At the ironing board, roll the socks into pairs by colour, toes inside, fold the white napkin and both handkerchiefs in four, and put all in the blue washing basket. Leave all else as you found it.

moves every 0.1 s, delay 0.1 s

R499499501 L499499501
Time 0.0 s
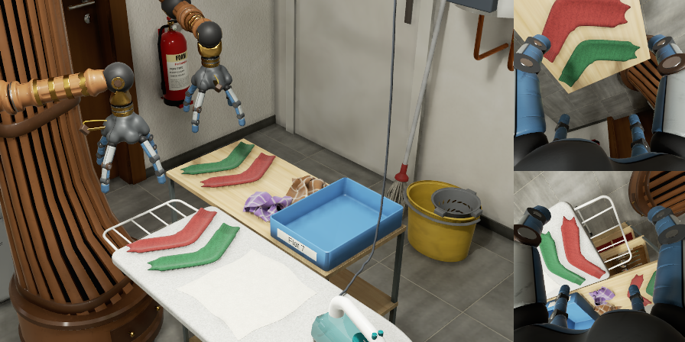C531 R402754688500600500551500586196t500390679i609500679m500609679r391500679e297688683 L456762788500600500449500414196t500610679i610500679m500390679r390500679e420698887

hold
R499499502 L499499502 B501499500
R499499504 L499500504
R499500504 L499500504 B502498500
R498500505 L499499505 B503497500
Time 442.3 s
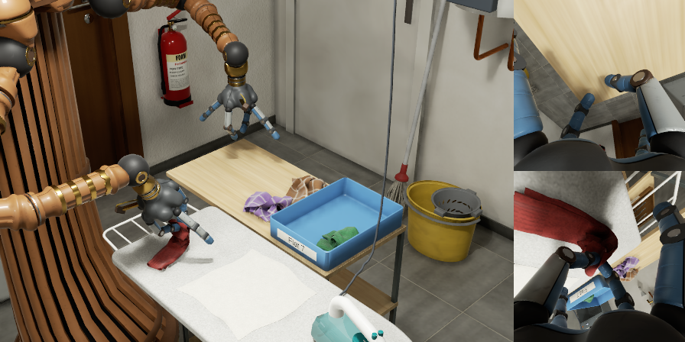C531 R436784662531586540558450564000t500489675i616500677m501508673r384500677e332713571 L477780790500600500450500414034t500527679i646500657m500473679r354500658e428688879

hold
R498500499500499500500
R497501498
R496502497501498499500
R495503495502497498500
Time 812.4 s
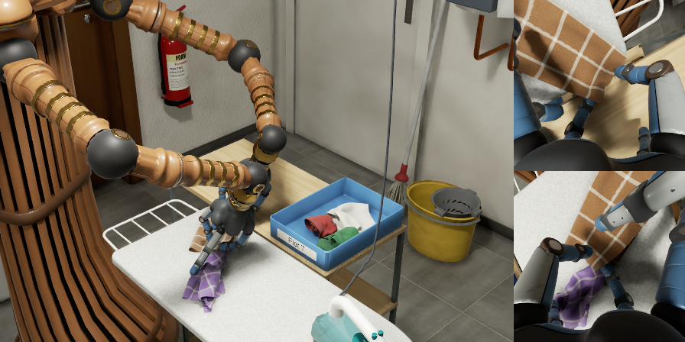C531 R464798656465591524581542459027t500467676i646500657m500514679r354500657e412684588 L475799703461591515421458544045t500550679i639500661m500485679r360500660e481712793

Rt500483502
Rt500488502
L500499500
R501500500 L502499500
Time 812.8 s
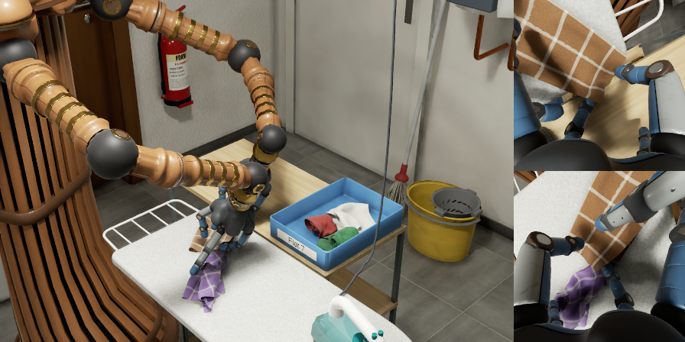C531 R464798656465591524581542459044t500451679i646500657m500514679r354500657e412684588 L476799703461591515421458544045t500550679i639500661m500485679r360500660e481712792

R505499499 L505499499
R510497498 L509498498e503495492
R513495497500500498500 L513496497499500499500e505492491
R514492497498500496500 L513493497498500496500e504492497
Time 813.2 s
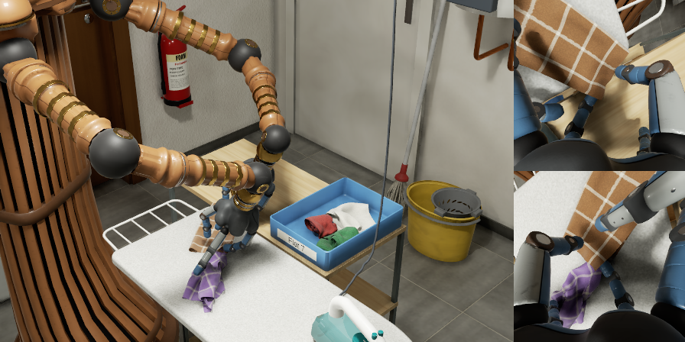C531 R468797655466591524581541459045t500450679i646500657m500514679r354500657e414684589 L480798702461591515420459544045t500550679i639500661m500485679r360500660e483710791

R513489497497500495500 L510488498497500494500
R510486498497500494500 L506484500497500494500
R506485499497500493500e501485497 L503482500497500494500
R504484499497501494500e501483497 L501480500497500494500
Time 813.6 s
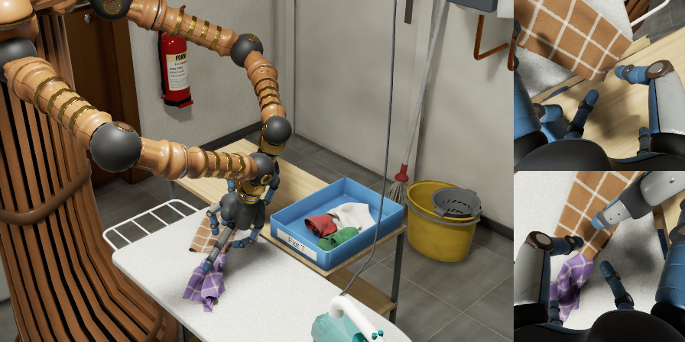C531 R474792654474595519585532457045t500450679i646500657m500515679r354500657e414677588 L484792701469595511417468546045t500550679i639500661m500485679r360500660e484706794

R502485500497501495500 L500480500497500495500
R501489500498500496500 L500485500498499497500
R499493501 L500490501
R499496500500500499500 L499495501500500499500
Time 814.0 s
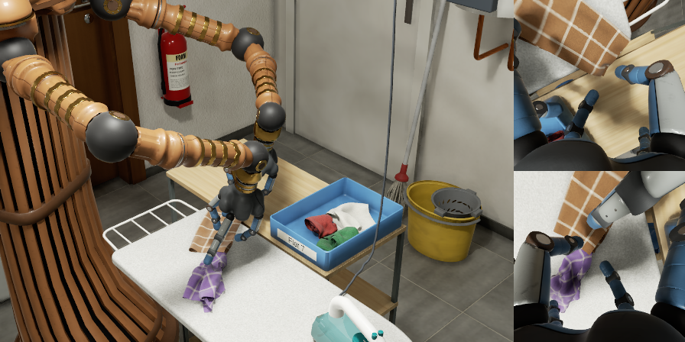C531 R475787654479596516586526456045t500450679i646500657m500515679r354500657e414672586 L484786701474596507415474546045t500550679i639500661m500485679r360500660e484704798

hold
hold
hold
R499496497t500507499m500515500 L499497500
R498493492499500499500t500512499 L499493500499500499500
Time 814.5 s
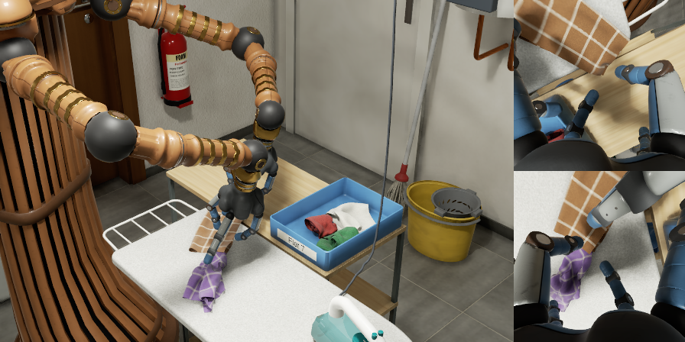C531 R475787653480597517586526456045t500450679i646500657m500515679r354500657e413672586 L484785701475596508415474546045t500550679i639500661m500485679r360500660e485703798

R497488484499500498500t500513500 L498487500498500498500
R495483477499500497500t500511500e487486487 L498482500498500497500
R493481471498500496500t500502500m500501500e483482484 L499480500497500497500e504489505
R492482467497500496500t500503498i498500502m500492497r503500503e480484483 L498479499497501497500e503489505
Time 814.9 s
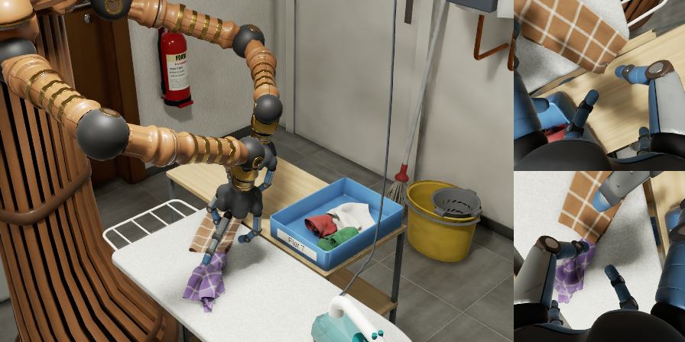C531 R474781645484598515587521455045t500465679i646500657m500529679r354500657e406665580 L484779701478597505414479547045t500550679i639500661m500485679r360500660e485700801

R491485464497499496500t500502500i499500500m500501500r499500500e479486484 L498480498497501496500e502492504
R490489463497498496500t500504501e479487485 L499483496497500496500e502494502
R488491463496498496500i501500499r499500499e480488487 L499485493497500497500
R487492463495498496500t500501500m500501500e478487487 L499485491496500497500
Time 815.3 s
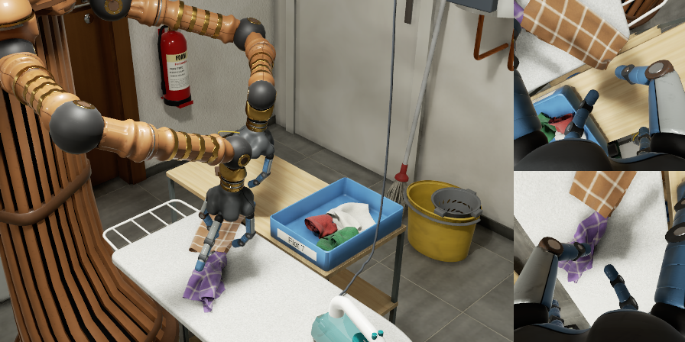C531 R470775629490599510589514456042t500467679i642500661m500528678r354500657e395658572 L484771699484599500414486548045t500550679i639500661m500485679r360500660e486696803

R486494462495498496500t500506497i502500498m500490496r504500503e478489488 L499486488496500497500
R485496463496498497500t500502500i504500497m500500501r499500500e478491489 L499487485496501497500
R484497464497497497500t500504499i502500498m500497499r501500501 L500488480496501497500
R482501465497497497500t500499501i504500496m500506502r498500498 L500490477496500497500
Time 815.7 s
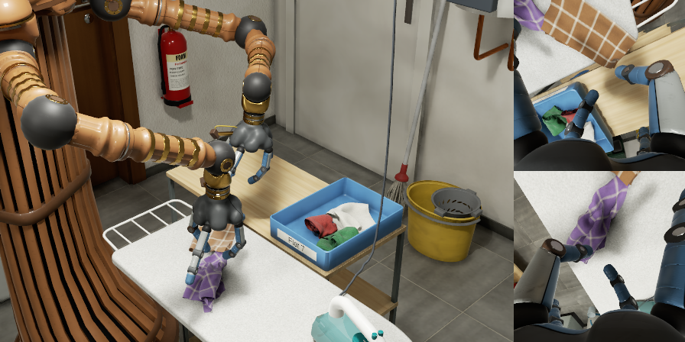C531 R464773612495600503591506459035t500471678i643500660m500525677r356500659e383653566 L484766693488599494414493550045t500550679i639500661m500485679r360500660e488695800

R483503468498497497500t500499501e476497490 L500491474496499497500
R485504474499498497500 L500493473496499497500
R490504482499498498500 L500495480497500498500
R493503490499499499500 L499497488498500499500
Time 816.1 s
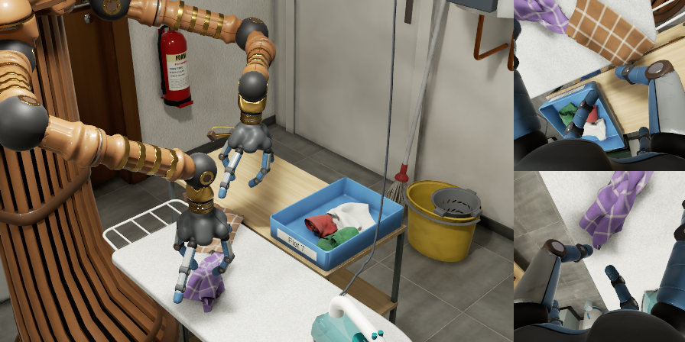C531 R457775598500600501593501463040t500470679i646500658m500529678r355500658e373652562 L485762681492599489413499549045t500550679i639500661m500485679r360500660e489695792

R497500497 L500498496
R499499501499500500500
hold
hold
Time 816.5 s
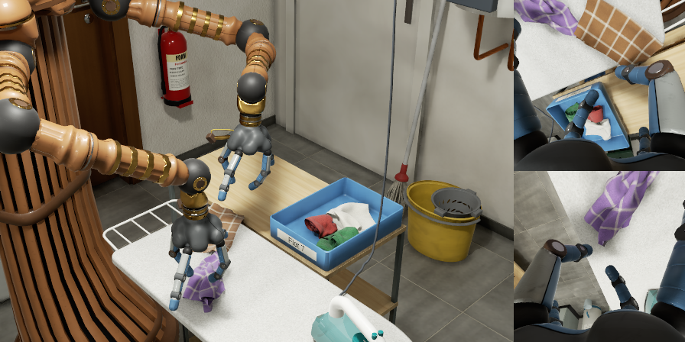C531 R456776596500600500593500463040t500470679i646500657m500530678r354500657e372652562 L485762678493599488413500549045t500550679i639500661m500485679r360500660e489695791

hold
hold
R500502498
R502506495499500499500
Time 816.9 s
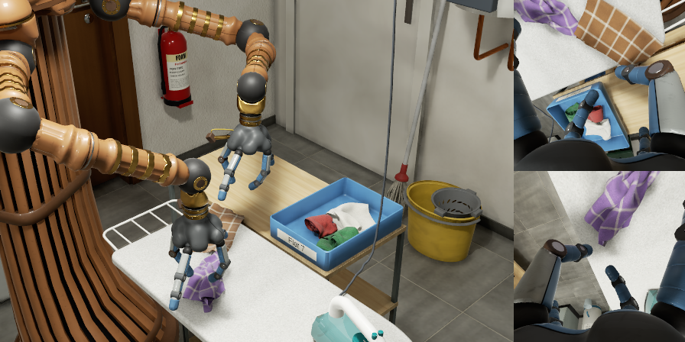C531 R456776596500600500593500463040t500470679i646500657m500530678r354500657e372652562 L485762678493599488413500549045t500550679i639500661m500485679r360500660e489695791

R504512490499500497500
R506518487499500496500
R506523488499500496500e503518500
R506526491498500496500e506518502
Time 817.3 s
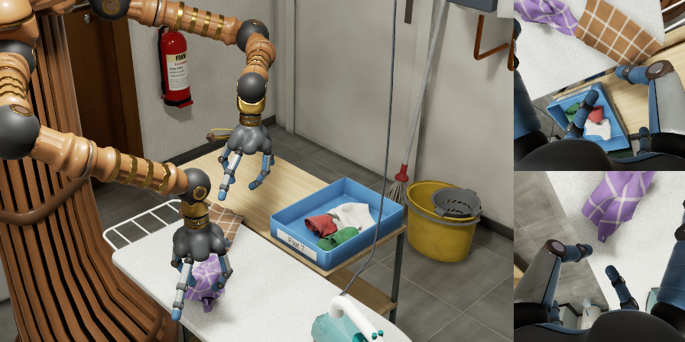C531 R458783591504600499593496463040t500470679i646500657m500530678r354500657e372658562 L485762678493599488413500549045t500550679i639500661m500485679r360500660e489695791

R504529496498500497500e508522503
R502529502498500497500e507524503
R505522508499500498500e512519505
R508515512
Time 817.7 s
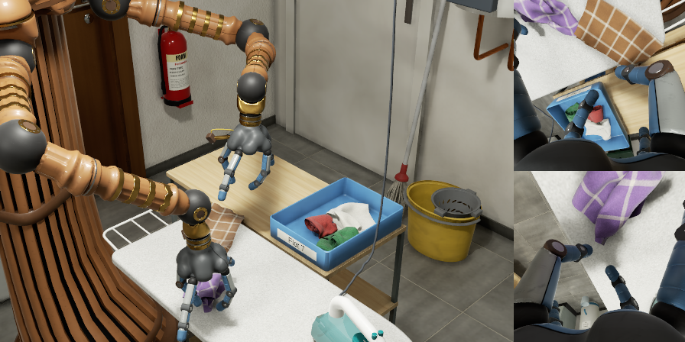C531 R461796589508600497593492464040t500470679i646500657m500530678r354500657e374666563 L485762678493599488413500549045t500550679i639500661m500485679r360500660e489695791

R507510510
R503507505
R500503502
hold
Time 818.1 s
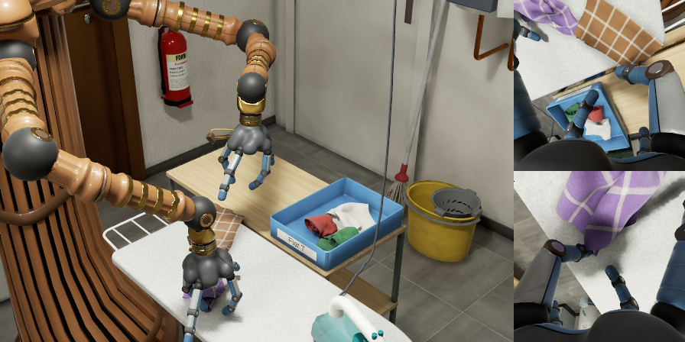C531 R463800592508600497593492463040t500471679i646500657m500530678r354500657e377669564 L485762678493599488413500549045t500550679i639500661m500485679r360500660e489695791

hold
hold
R500501500
R499501499t500498500
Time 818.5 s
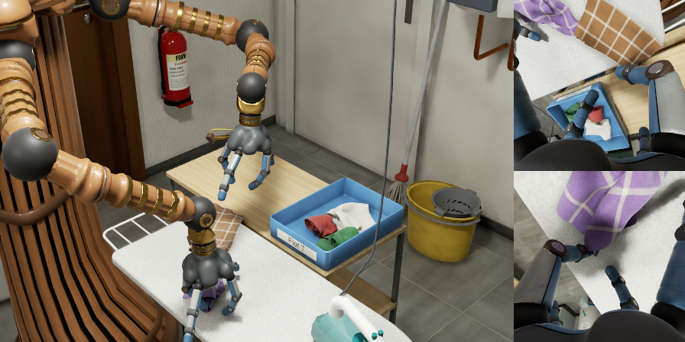C531 R463800592508600497593492463039t500471679i646500657m500530678r354500657e377669564 L485762678493599488413500549045t500550679i639500661m500485679r360500660e489695791

R499501496
R498501493t500498501
R497501491
R497500489
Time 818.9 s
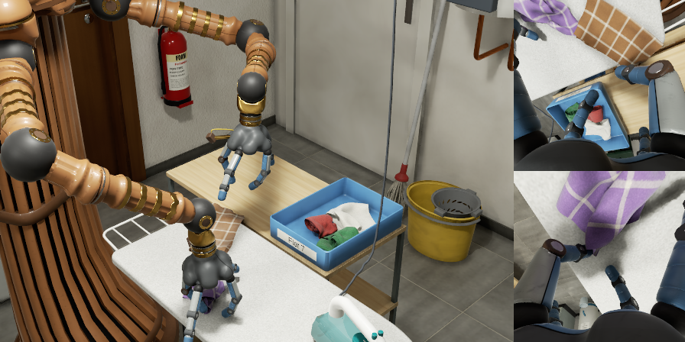C531 R463800589508600497593492463039t500471678i646500657m500530678r354500657e376670564 L485762678493599488413500549045t500550679i639500661m500485679r360500660e489695791

R497501489
R497501490
R497501491
R497501492t500497502e500499500
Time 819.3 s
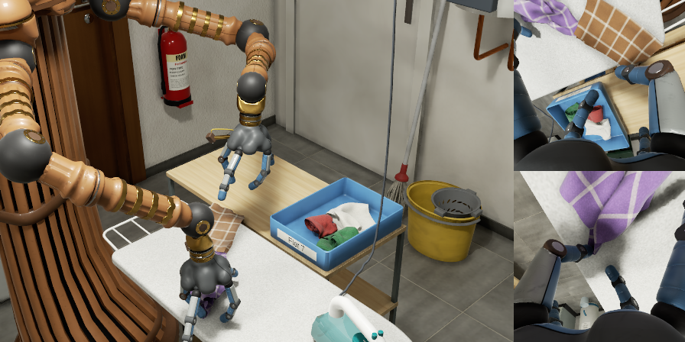C531 R462800585508600497593492463039t500471678i646500657m500530678r354500657e374670563 L485762678493599488413500549045t500550679i639500661m500485679r360500660e489695791

R497501493
R498501495
hold
Rt500496502
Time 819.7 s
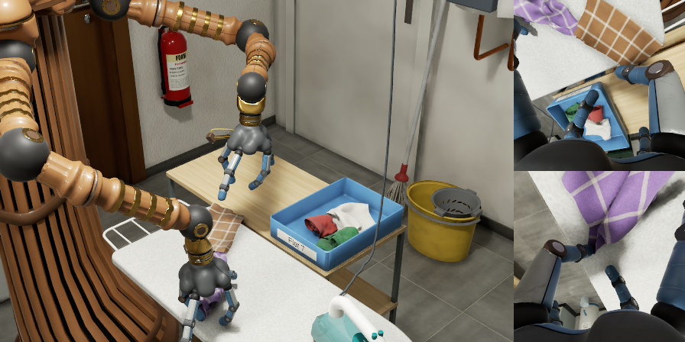C531 R462800583508600497593492463039t500471679i646500657m500530678r354500657e373669563 L485762678493599488413500549045t500550679i639500661m500485679r360500660e489695791

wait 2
R498499500
R497496500500499500500
R496494503500496501500
R495493506500494502500t500499500
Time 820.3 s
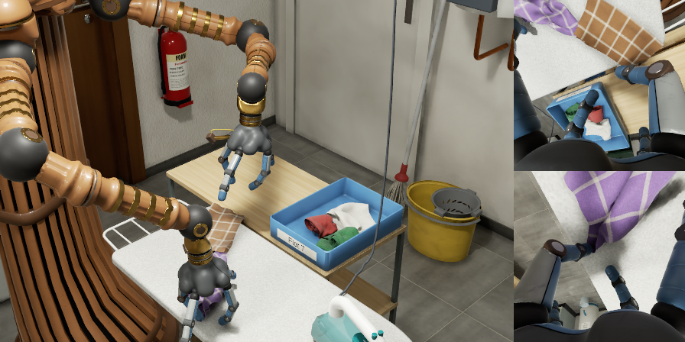C531 R461799583507600498594493466043t500468681i646500657m500530678r354500657e373668562 L485762678493599488413500549045t500550679i639500661m500485679r360500660e489695791

R493495511500491503500t500502499
R491498514501489504500
R492501513501489504500t500502499
R495504509500491503500
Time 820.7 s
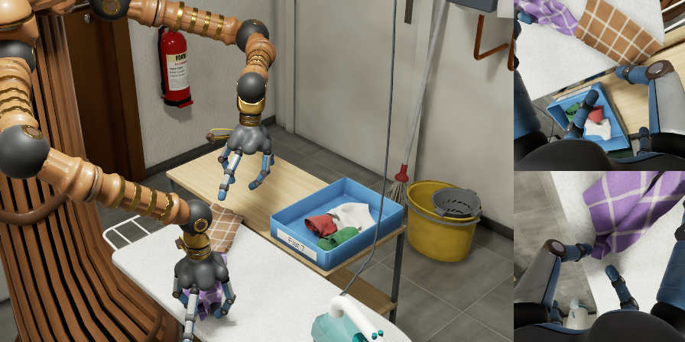C531 R458798588502600499598498480041t500469680i646500657m500530678r354500657e374667563 L485762678493599488413500549045t500550679i639500661m500485679r360500660e489695791

R498506505500494502500
R499505503500496501500e507504503
R499502502e505502502
Re505502502
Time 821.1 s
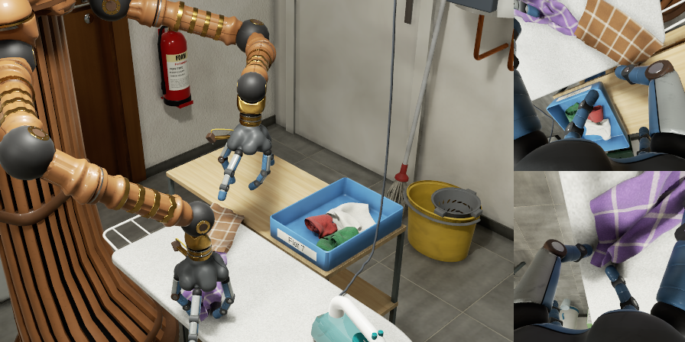C531 R457800589500600500599500487040t500470679i646500657m500530678r354500657e376668563 L485762678493599488413500549045t500550679i639500661m500485679r360500660e489695791

R499500501
hold
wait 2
Rm500494500
Rt500509500
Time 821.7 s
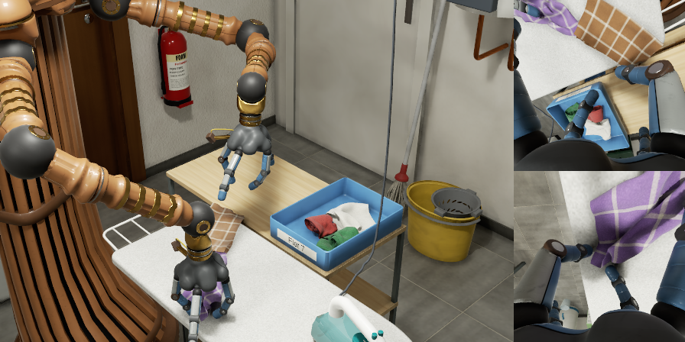C531 R457800589500600500599500487040t500470679i646500657m500530678r354500657e376668564 L485762678493599488413500549045t500550679i639500661m500485679r360500660e489695791

Rt500510500m500494500
Rm500494500
Rt500504500m500494500
Rm500494500
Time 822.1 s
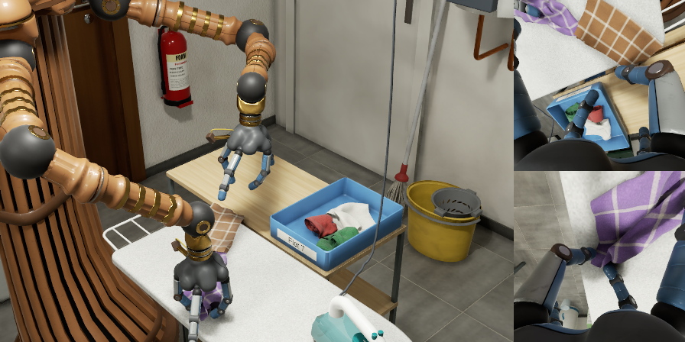C531 R457800589500600500599500487023t500480679i646500657m500523679r354500657e376668564 L485762678493599488413500549045t500550679i639500661m500485679r360500660e489695791

Rm500494500
Rm500492498
Rm500490496
Rm500489495
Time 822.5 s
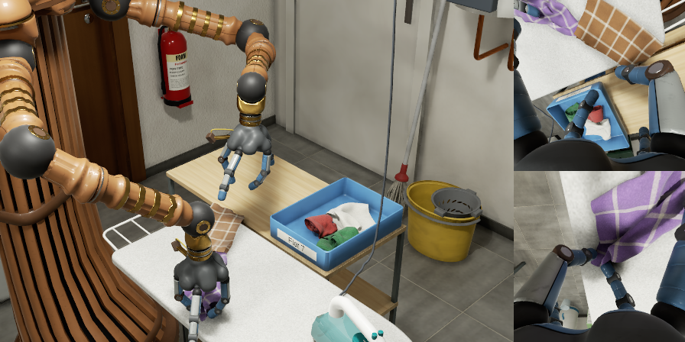C531 R457800589500600500599500487015t500481679i646500657m500515678r354500657e376668564 L485762678493599488413500549045t500550679i639500661m500485679r360500660e489695791

Rm500490495
Rm500490495
Rm500492496
hold
